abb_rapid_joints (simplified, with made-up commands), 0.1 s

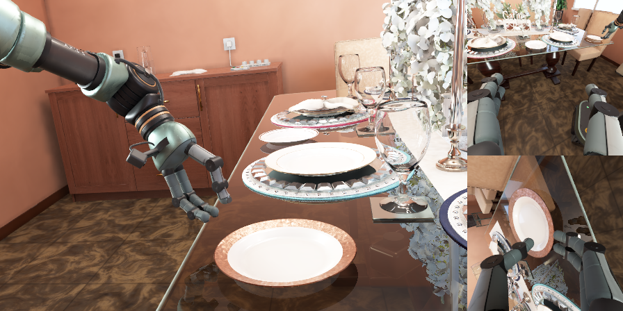R joints -44 49 111 -5 -69 -71, 249 -564 833, 19 -62 -76, -24 72 -65, 31, tips 0 -27 146, 12 21 147, -12 21 147. L joints 12 38 58 107 -85 -11, 504 350 930, 31 -87 -37, -94 -35 2, 126, tips 0 75 145, 12 -74 147, -12 -74 147. Torso joints 806. Camera -81 -1136 1086, 53 81 -26, 81 -57 -11
T_ROB_R: MoveAbsJ [-44.0,49.3,110.6,-5.5,-69.0,-70.8], v10, fine, tool0;
T_ROB_R: g_MoveTo 30.6;
T_ROB_R: Set_thumb [0.0,-26.6,145.9];
T_ROB_R: Set_index [11.5,21.1,146.9];
T_ROB_R: Set_middle [-11.5,21.1,146.9];
T_ROB_L: MoveAbsJ [12.0,38.0,57.8,107.0,-84.9,-11.4], v10, fine, tool0;
T_ROB_L: g_MoveTo 126.1;
T_ROB_L: Set_thumb [0.0,75.2,145.4];
T_ROB_L: Set_index [11.5,-74.1,146.5];
T_ROB_L: Set_middle [-11.5,-74.1,146.5];
Set_torso [806.4];

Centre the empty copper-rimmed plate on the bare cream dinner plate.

T_ROB_R: MoveAbsJ [-44.4,46.1,108.5,-12.2,-65.5,-70.6], v300, fine, tool0;
T_ROB_R: g_MoveTo 22.3;
T_ROB_R: Set_thumb [0.0,-21.6,145.9];
T_ROB_R: Set_index [11.5,20.1,146.9];
T_ROB_R: Set_middle [-11.5,20.1,146.9];
T_ROB_L: MoveAbsJ [12.1,38.0,57.7,106.9,-84.9,-11.4], v10, fine, tool0;
